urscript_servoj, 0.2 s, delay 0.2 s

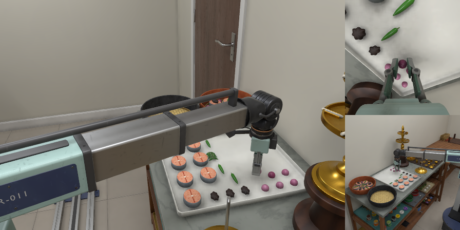R joints 71 87 192 178 0 -86 -131, 324 -783 45, 0 0 -100, 87 -50 0, 22. Torso joints 613. Base. Camera -326 -384 647, 86 -17 -48, -21 -98 -3
servoj([1.2336, 1.5108, 0.192, 0.178, -0.0013, -1.5090, -2.2836])
rq_move(196)
set_torso([0.613])
set_base([0.000, 0.000, 0.0000])

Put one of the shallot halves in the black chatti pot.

servoj([1.1293, 1.5513, 0.196, 0.183, -0.0014, -1.5507, -2.1796])
rq_move(202)
